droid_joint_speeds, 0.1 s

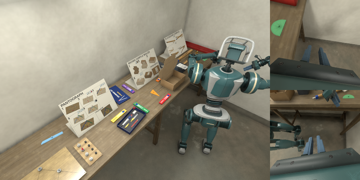R joints 76 73 -67 95 -53 79 -66, 452 -286 162, 7 71 -70, 100 -8 2, 14. L joints 84 9 -89 65 -118 52 35, 658 -49 69, 57 -32 -76, -49 -87 0, 26. Torso joints 298. Base. Camera -1221 369 1112, 71 23 -67, 31 -95 0

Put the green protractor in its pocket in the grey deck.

[0.01, 0.04, 0.01, 0.06, 0.00, -0.01, 0.02, 0.88, 0.02, 0.04, 0.00, 0.09, -0.04, 0.02, 0.06, 0.76, 0.000, 0.162, -0.070, 0.10]
